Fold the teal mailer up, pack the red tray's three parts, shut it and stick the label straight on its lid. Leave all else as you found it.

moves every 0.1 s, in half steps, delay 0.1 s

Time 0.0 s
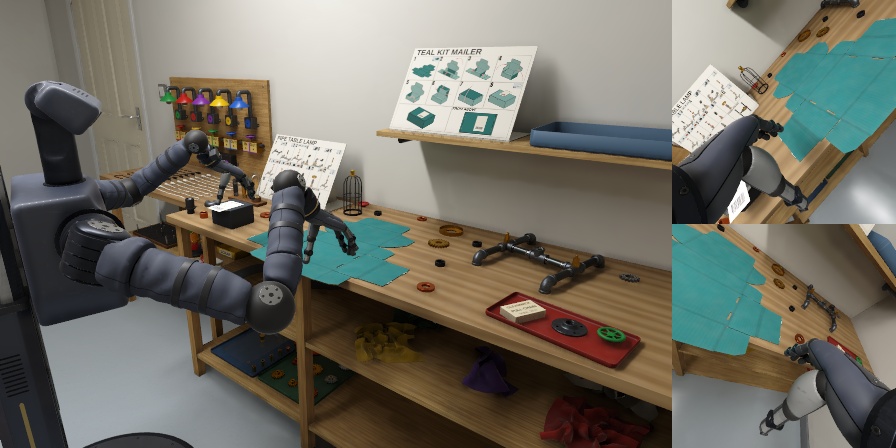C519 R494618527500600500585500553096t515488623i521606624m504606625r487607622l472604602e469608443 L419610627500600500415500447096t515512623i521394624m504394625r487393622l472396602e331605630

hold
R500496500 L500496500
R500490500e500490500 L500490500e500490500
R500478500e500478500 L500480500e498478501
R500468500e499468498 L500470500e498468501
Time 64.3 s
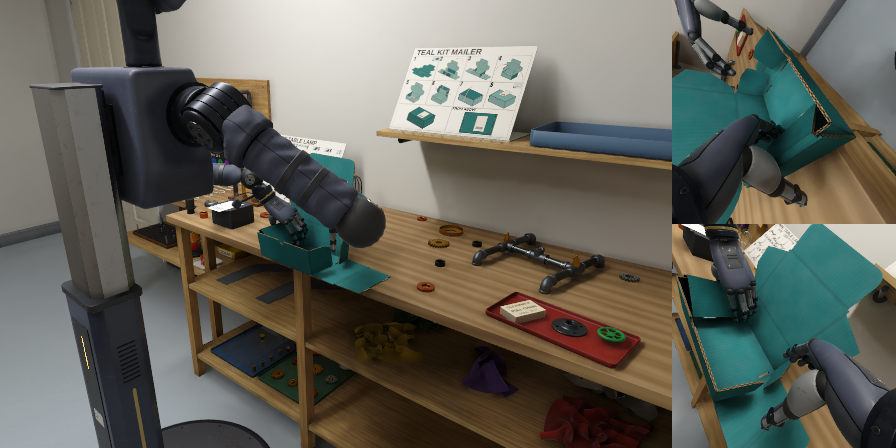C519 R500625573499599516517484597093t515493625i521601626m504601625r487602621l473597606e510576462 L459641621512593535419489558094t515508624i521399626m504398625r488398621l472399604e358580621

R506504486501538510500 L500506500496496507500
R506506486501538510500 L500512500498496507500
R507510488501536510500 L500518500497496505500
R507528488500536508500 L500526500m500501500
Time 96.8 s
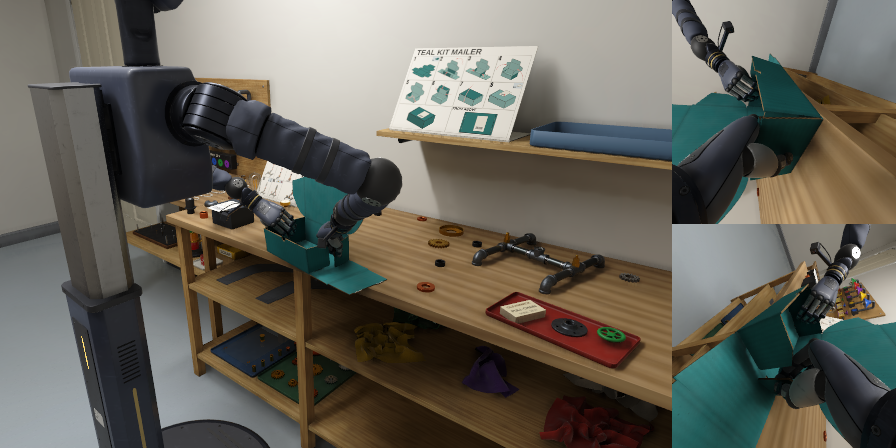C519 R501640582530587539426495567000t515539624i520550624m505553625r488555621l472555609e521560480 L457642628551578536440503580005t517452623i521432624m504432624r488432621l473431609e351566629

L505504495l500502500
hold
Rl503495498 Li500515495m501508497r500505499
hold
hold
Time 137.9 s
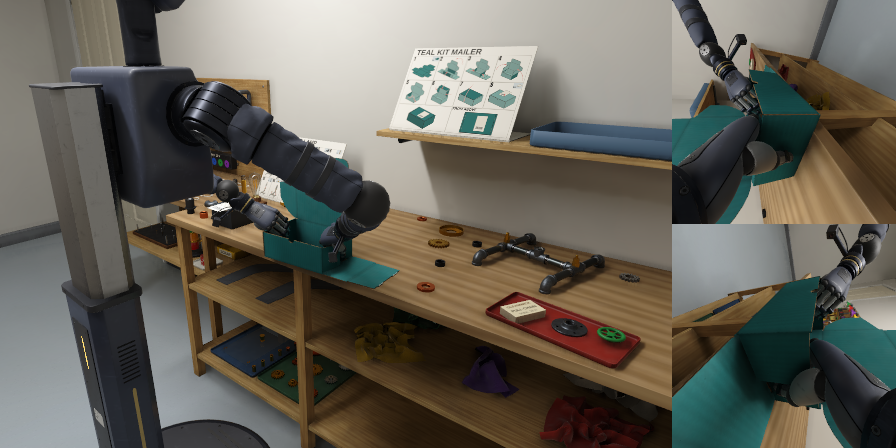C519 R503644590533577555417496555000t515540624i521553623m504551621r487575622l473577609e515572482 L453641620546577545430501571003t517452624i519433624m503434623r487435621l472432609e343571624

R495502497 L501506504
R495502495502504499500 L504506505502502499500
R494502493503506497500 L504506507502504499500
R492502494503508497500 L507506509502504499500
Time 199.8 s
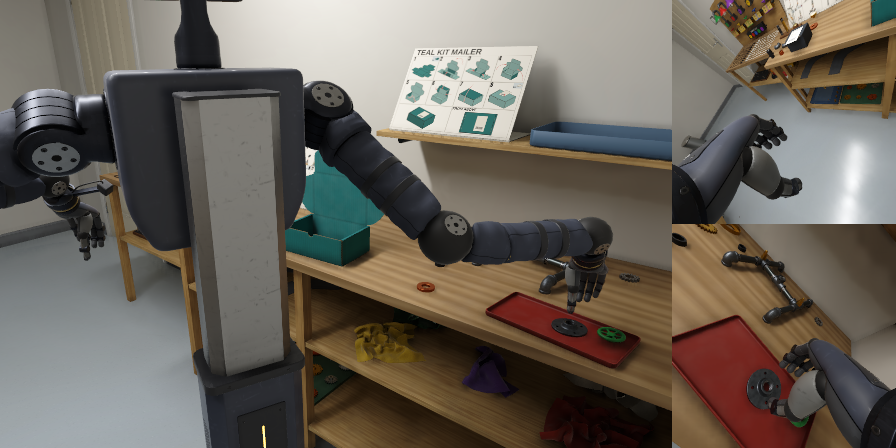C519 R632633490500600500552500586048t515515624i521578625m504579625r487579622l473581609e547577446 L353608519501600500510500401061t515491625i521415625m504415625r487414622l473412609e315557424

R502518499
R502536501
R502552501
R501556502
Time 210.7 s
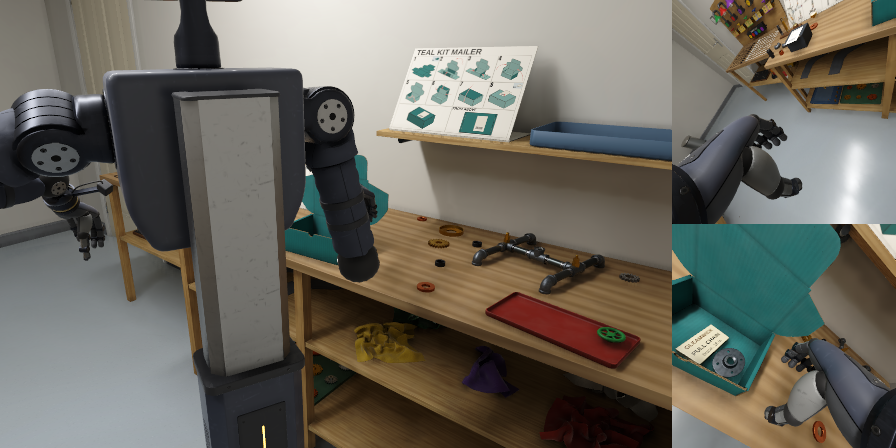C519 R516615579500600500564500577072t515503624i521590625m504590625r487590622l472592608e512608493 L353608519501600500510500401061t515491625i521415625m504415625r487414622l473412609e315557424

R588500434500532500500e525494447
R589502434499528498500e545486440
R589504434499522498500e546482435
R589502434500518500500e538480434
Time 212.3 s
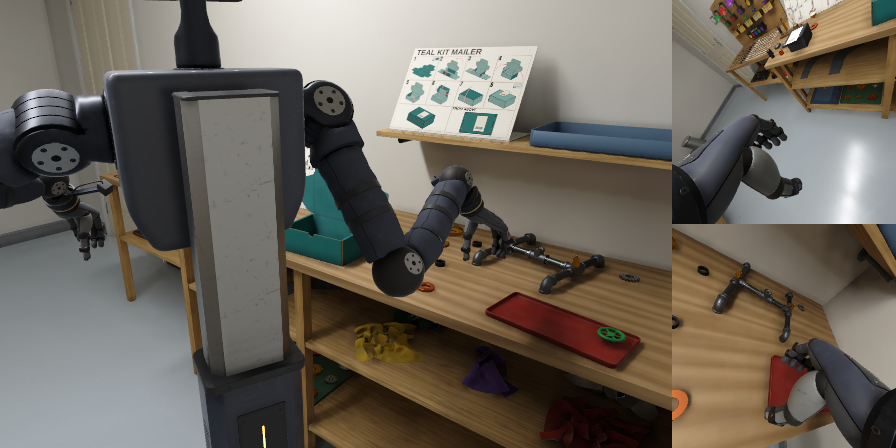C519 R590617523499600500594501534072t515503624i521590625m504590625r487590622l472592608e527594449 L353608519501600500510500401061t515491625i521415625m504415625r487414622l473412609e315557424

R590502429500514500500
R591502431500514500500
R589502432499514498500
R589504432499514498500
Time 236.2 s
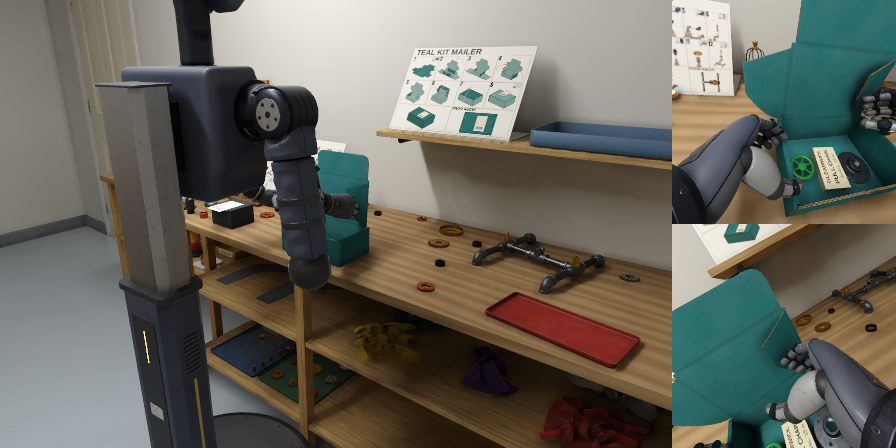C519 R502613614485547587599500517061t515508625i521583625m504585625r487586621l473588609e487610490 L466628629557573463447498415062t517492624i522415625m504415625r487414622l473412609e347582611

R508500512i500501501e515498510 Li496500500
L498518499
Ri500503501 Lt495500499i497498499
Ri500504500 L498518499497502505500t498496500i499500500m501502500
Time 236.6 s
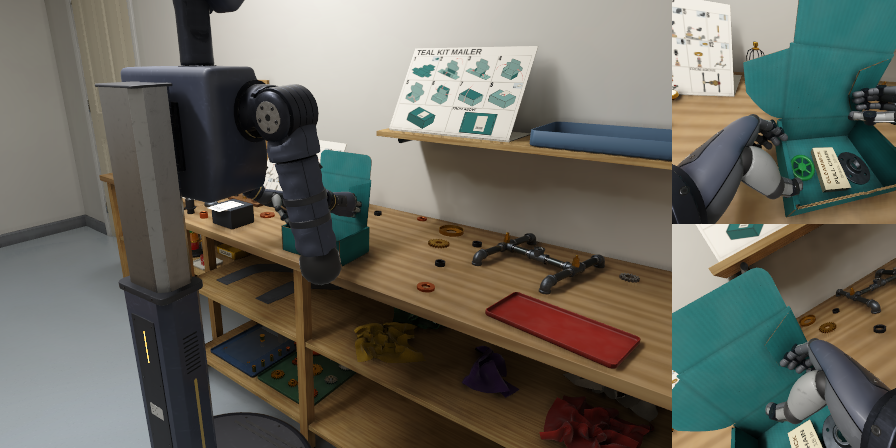C519 R503613618485547587599500517060t515508625i521582626m504585625r487586621l473588609e491609494 L466628629558573463448499415062t516492625i522415626m503414626r487414622l473412609e347582611

Lt499491500i499503500m501503500
Ri500504499 Lt499491500i499504500
Ri500505499 Lt498494500i498503500m500502500
R503502503 Lt497497500
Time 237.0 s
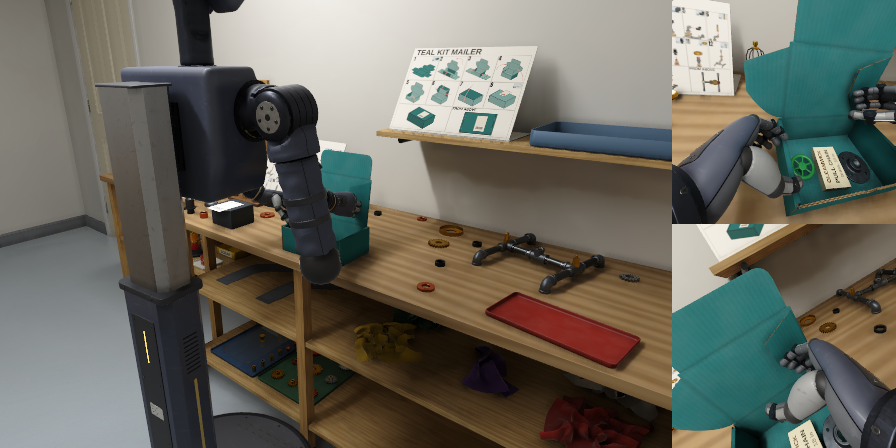C519 R503613618485547587599500517061t515508625i521583626m504585625r487586621l473588609e491609494 L465628629557573463447498415059t518489625i523414626m504415626r487414622l473412609e347582611

Ri500505500 L499516498t497500500m500500499
Li498502500m500499500
Lt497501500
Ri500504500 Li498501500
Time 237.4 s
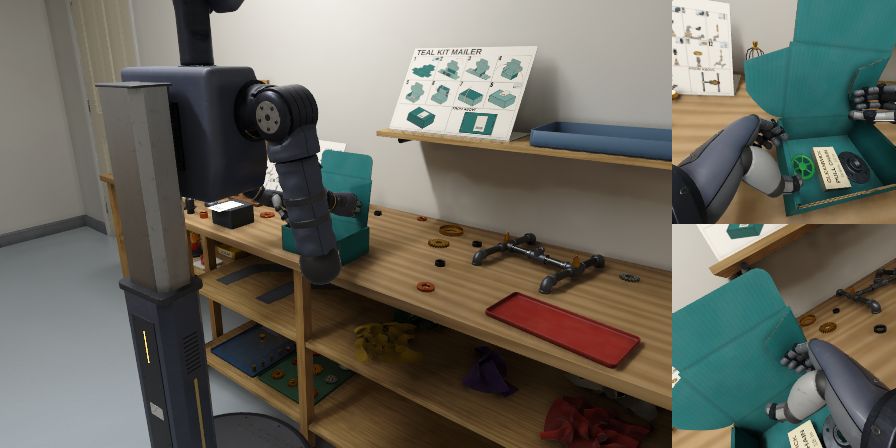C519 R503613618485547587599500517062t515508625i521585625m504585625r487586621l473588609e491609494 L466628630557573463447498415058t518488625i523415626m504416625r487414622l473412609e347582611

R501502498 Lt497502500
R492502477
R478502450
R472500423
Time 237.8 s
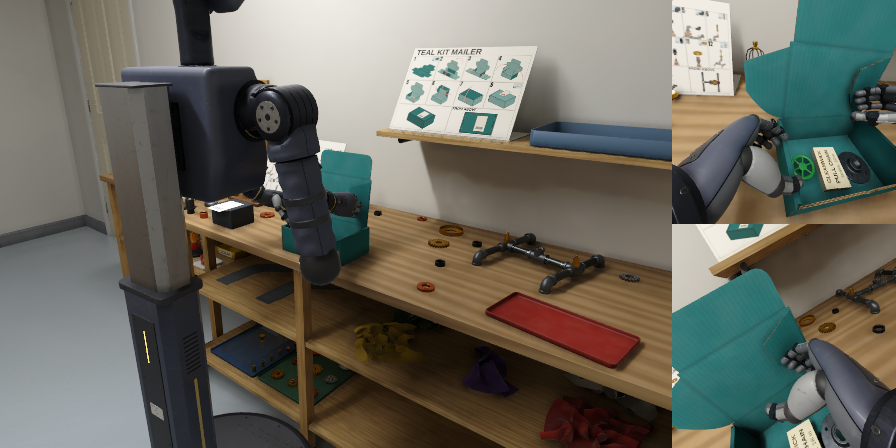C519 R503613616485547587599500517063t515508625i521587625m504585625r487586621l473588609e491609492 L466628630557573463447498415059t518489625i523415625m504415626r487414622l473412609e347582611

R474496408
R485496417i500499500 Li498500500
R493496438i500497500
R498498469
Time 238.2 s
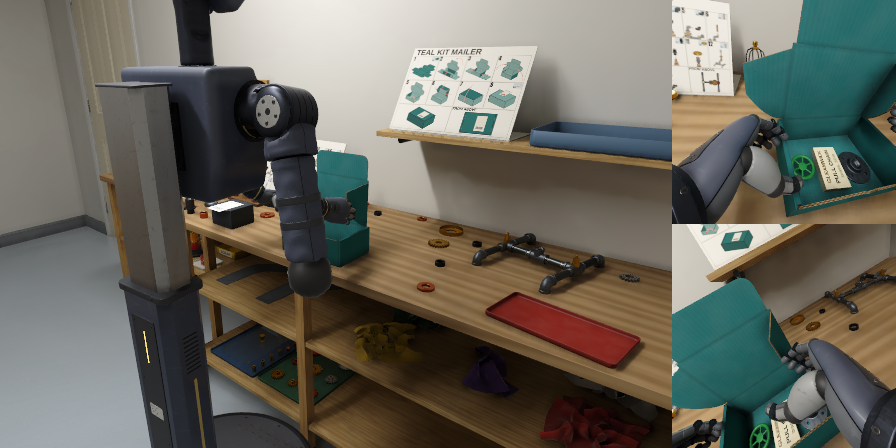C519 R498612598485547587599500517064t515508625i521589625m504585625r487586621l473588609e486607474 L466628630557573463447498415059t518489625i523415625m504415626r487414622l473412609e347582612

R500500492
hold
hold
Lt497502499
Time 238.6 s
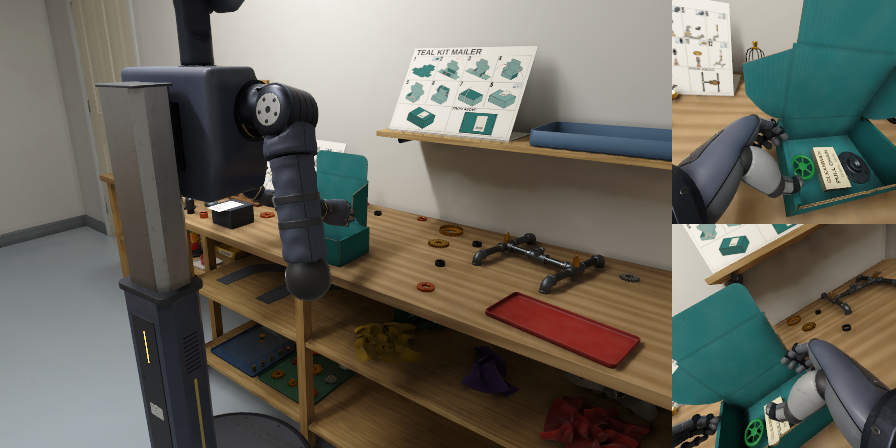C519 R497612594485547587599500517063t515508625i521586625m504585625r487586621l473588609e485606469 L466628630557573463447498415059t518489625i523415625m504415626r487414622l473412609e347582612

hold
R503504503
R504504505
hold
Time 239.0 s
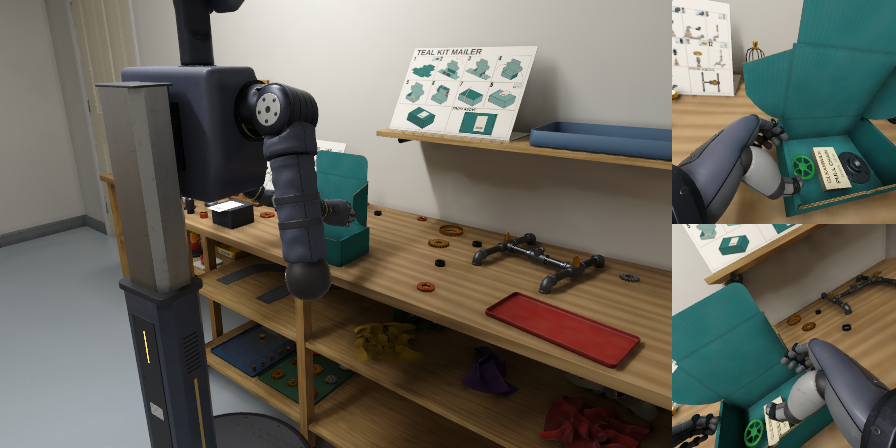C519 R498612594485547587599500517062t515508625i521586625m504585625r487586621l473588609e486606469 L466628630557573463447499415059t518489624i523415625m504415626r487414622l473412609e347582611

hold
hold
R501502498 L489496505497502505500
R503502495 L480476512497504505500
R506502490498494499500 L475454522498500499500
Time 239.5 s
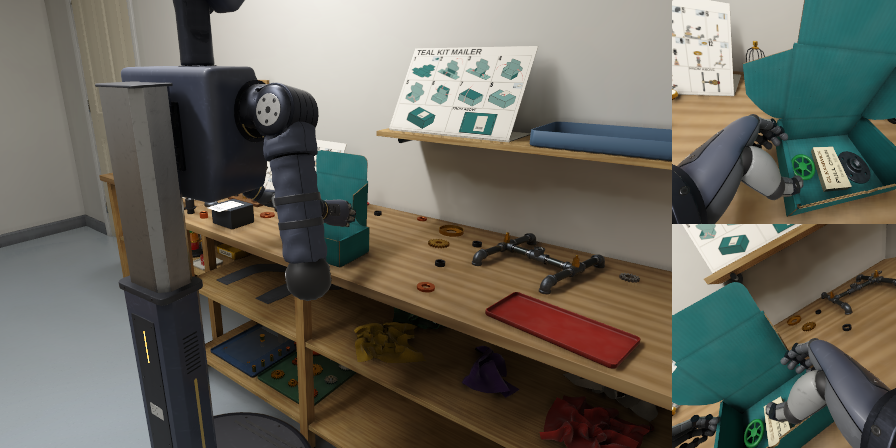C519 R498612594485547587599500517062t515508625i521586625m504585625r487586621l473588609e486606469 L465628630557573463447498415059t518489624i523415625m504415626r487414622l473412609e346581612

R509504487493486498500 L472446526498494494500t499501500m500499500
R515506486488478495500 L478460525497484490500
R519510486486470494500 L487478522498474486500
R522512488483466492500 L492490523498470484500
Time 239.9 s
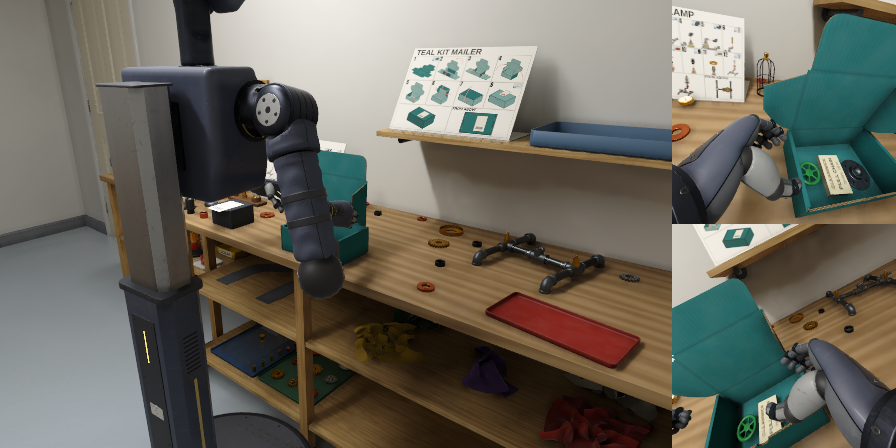C519 R499614592478552583597499526062t515508625i521586625m504585625r487586621l473588609e494603466 L460619635561571464451498413061t515491624i521415625m504415626r487414622l473412609e340575613

R522512488481464493500 L492492523498468484500
R520510490481464493500e613438502 L491492521498468484500
R520510490483466492500e604432507 L491492521498468484500
R520512488483466492500 L493490521498468484500
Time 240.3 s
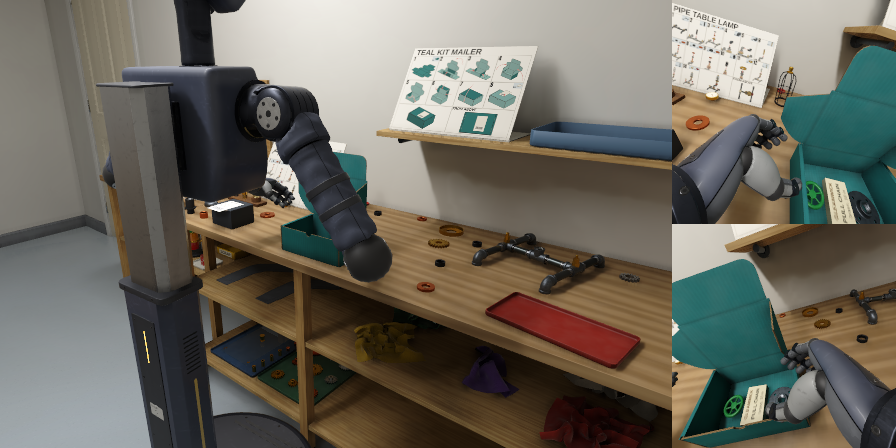C519 R503616589462563568587499550062t515508625i521586625m504585625r487586621l473588609e518592465 L458616640575563479472501404061t515491624i521415625m504414625r487414622l473412609e339584602

R520514490481466493500 L493492521498468484500e519550433
R522516498484470494500 L493494521498468484500
R527520509488478495500 L496494524498470484500
R531526522493486498500 L512496530498476486500
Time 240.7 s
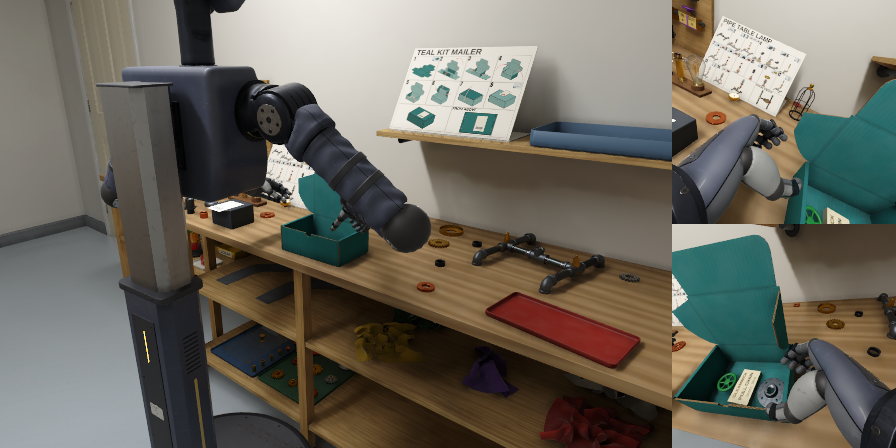C519 R507620587452572549573502569062t515508625i521586625m504585625r487586621l473588609e535579468 L457614645585553497495501400061t515491624i521415625m504414625r487414622l473412609e342594588

R531530531 L532498535497482490500
R522534527 L553500527498490494500
R510534514 L562504508
R503526503 L546504471
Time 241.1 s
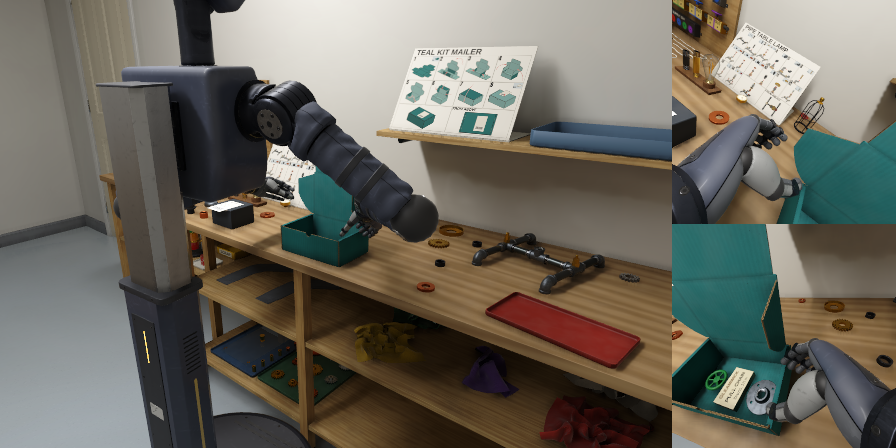C519 R513626592449574544568503573062t515508625i521586625m504585625r487586621l473588609e538578474 L463613652588546508509499400061t515491624i521415625m504414625r487414622l473412609e355603582

R499520498 L518502437e515518450
R497518497498500499500t496502500 L494500419e489512432
Rt494503500 L487498416500498500500e483506426
R496516501t492503500 L504498418i500501500e499508423
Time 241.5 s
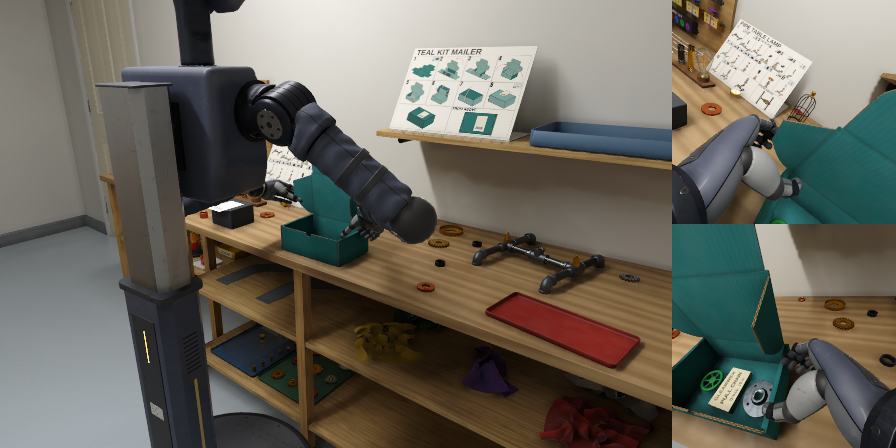C519 R514628592449574544568503573064t520507624i522586625m504585625r487586621l473588609e538578475 L468613642588546508509500400063t515491624i521414625m504413626r487414622l473412609e360606573

R496516499t491503499i499499500 L527498418m500503499
L555498429500502500500m500504499e540512456
Rt490504500i499499501 L573498449i501504500e548512499
Rt489504500i499498501 L585500476i501506500m500500501e554512539
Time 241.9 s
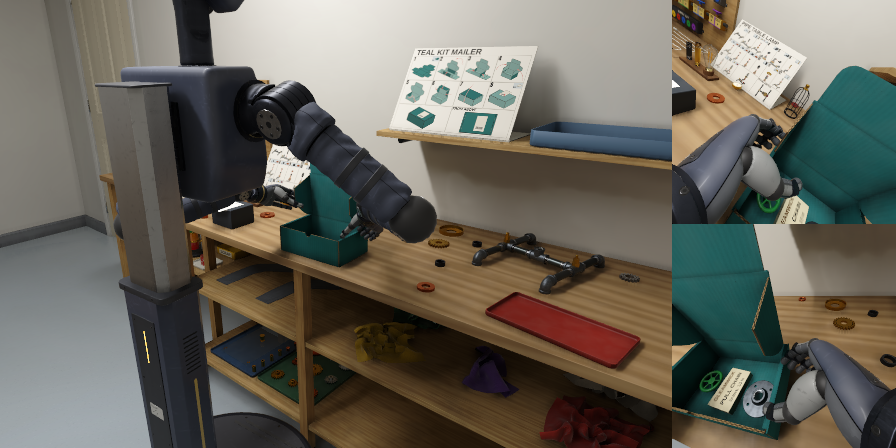C519 R513628592449574544568503573064t520507624i521586625m504585625r487586621l473588609e538578475 L472613625588546509510500401064t515491624i521411625m504415625r487414622l473412609e363608559

Rt488504500 L587504499i501507500e558508559
Rt488505499 L571504516m500499500e547502566
Rt487505499 L548504524i500502501e531496560
Rt491504500i499500500 L524502520e513496546
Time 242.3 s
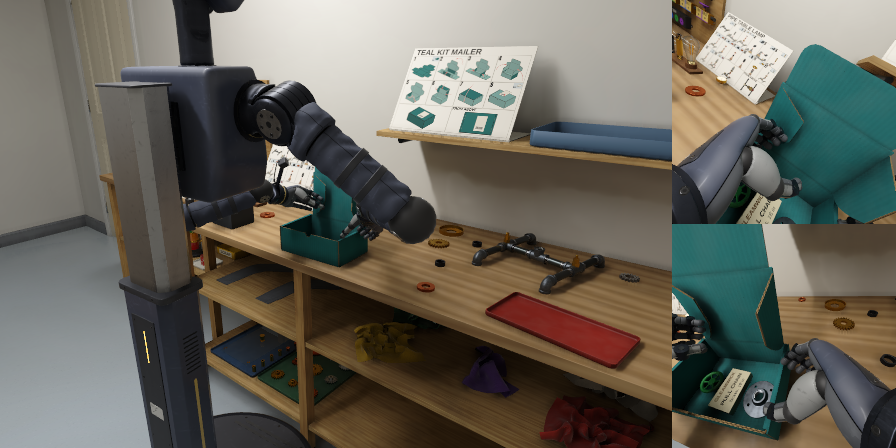C519 R513628592449574544568503573064t519507624i521586626m504585625r487586621l473588609e538578475 L489613623588546509510500400060t515491624i521417625m504415626r487414622l473412609e375610569

Rt495507500i500498500m500498500 Le502496529
Rt497509500i500497500 L503502503i500498500
Rt497509500 Li500497500
hold
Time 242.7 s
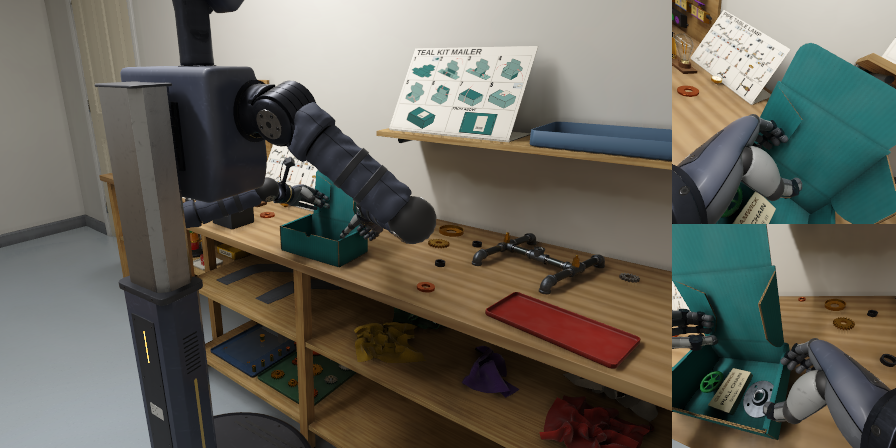C519 R513628592449574544568503573063t519507624i521586626m504584625r487586621l473588609e538578475 L492613625588546509510500400060t515491624i521418626m504415625r487414622l473412609e376609575

Rt495507500 L503502503i500496499
Rt495506500i499497500
Rt495505500i499498500m500501500
Rt495504500 Li500496500
Rt495503500i499499500 Li500495500
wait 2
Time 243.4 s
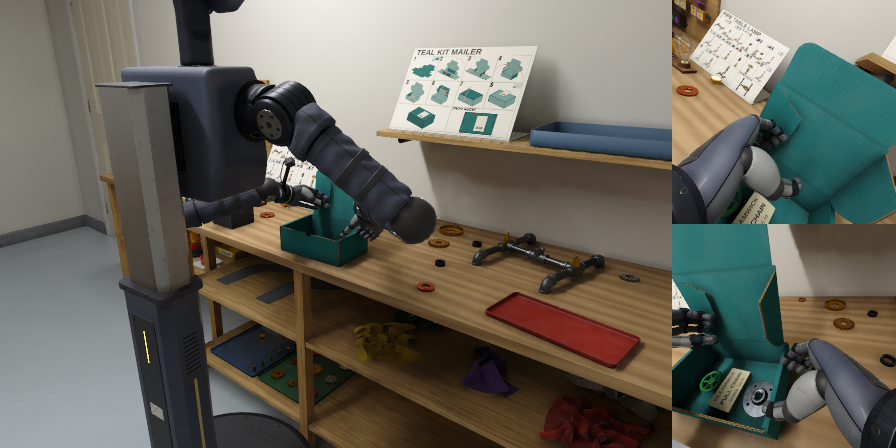C519 R513628592449574544568503573062t520508625i522586626m504584625r487586621l473588609e538578475 L492613625588546508510500400061t515491624i521416625m504415625r487414622l473412609e376609575

hold
L498502501i501495501
L479502485
L458500468e452498476
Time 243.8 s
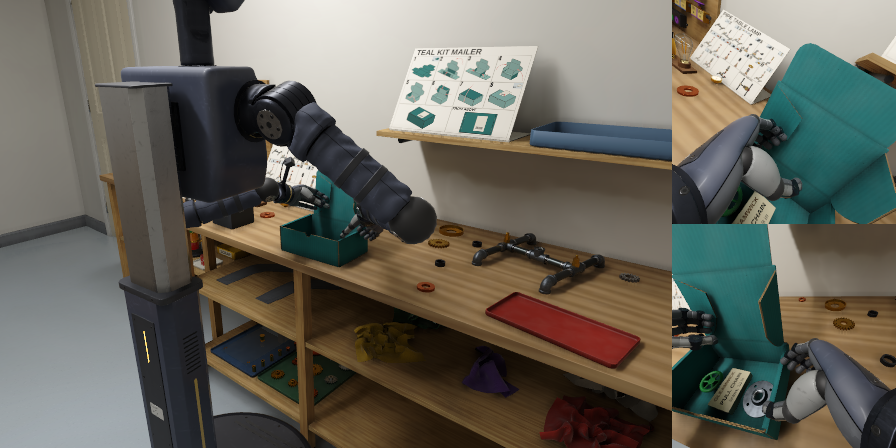C519 R513628592449574544568503573063t520508625i522586626m504584625r487586621l473588609e538578475 L492613625588546508510500400062t515491624i521414625m504415625r487414622l473412609e376609575

L431498455i500499500e426492467
L416496453e410486461
L423496463i500502500e418482467
L444496478i500503499
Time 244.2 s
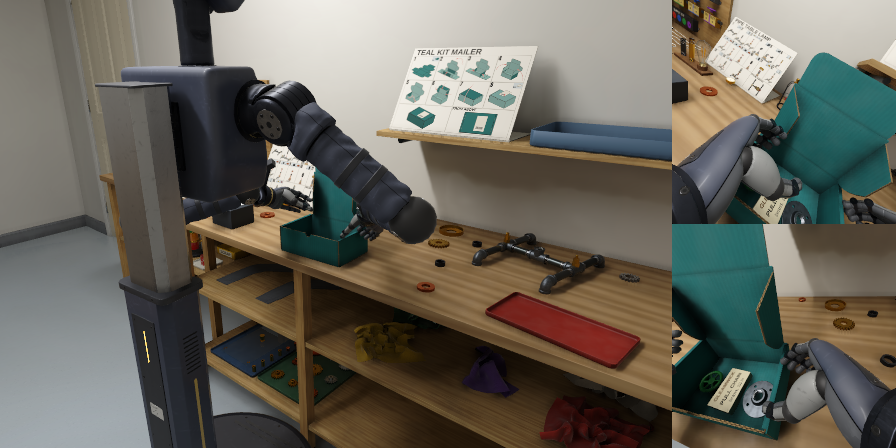C519 R513628592449574544568503573063t520508625i522586626m504584625r487586621l473588609e538578475 L476613615588547509510500400064t515491624i521411626m504415625r487414622l473412609e362608568

L471498492
Li500502500
hold
hold
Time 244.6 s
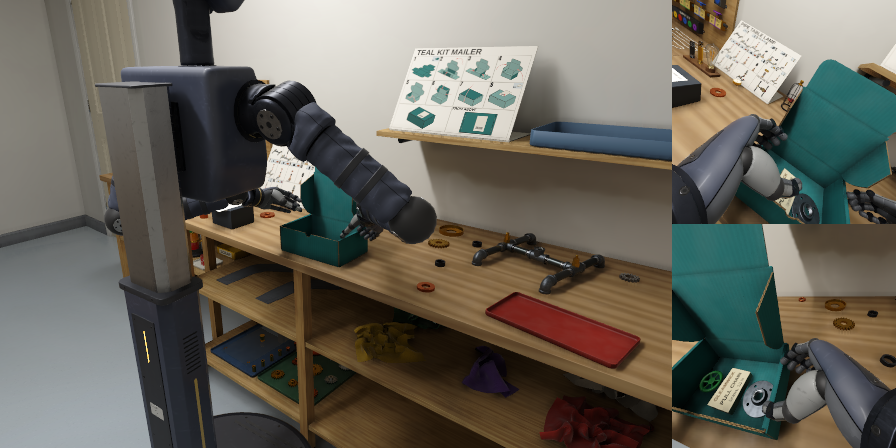C519 R513628592449574544568503573063t521508625i522586626m504584625r487586621l473588609e538578475 L470612613588546509510500400062t515491624i521414625m504415625r487414622l473412609e354605565

hold
hold
L501502504
hold
L501502504
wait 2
R507506494 L501492498504498505500
